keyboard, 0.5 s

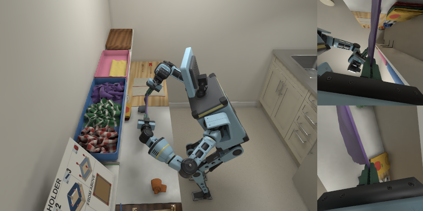R -71 1030 1430, -56 82 -15, -83 -56 5, 3. L -68 1041 1197, -5 8 100, -99 -16 -3, 3. Base. Camera 1348, 1 62 78, 100 -2 0

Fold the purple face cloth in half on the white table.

-
